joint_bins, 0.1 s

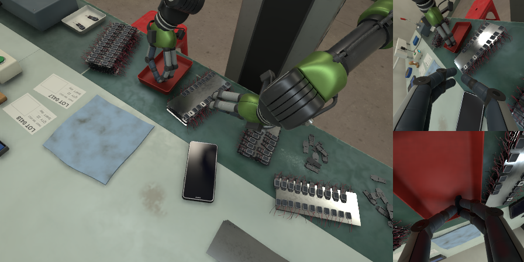R joints -33 -38 90 -38 -59 -22, 202 -214 32, 39 23 -89, 4 96 26, 4, tips 0 -11 144, 12 11 146, -12 9 146. L joints -18 -17 89 20 -91 -59, 254 7 121, -11 -79 -60, -47 57 -67, 7, tips 0 13 146, 12 -11 146, -12 -12 146. Torso joints 818. Camera 637 151 621, -49 -25 -84, -56 82 9

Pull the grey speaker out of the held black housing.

128 128 128 128 128 128 0 128 128 128 128 128 128 128 128 128 128 128 128 128 128 128 15 128 128 128 128 128 128 128 128 128 128
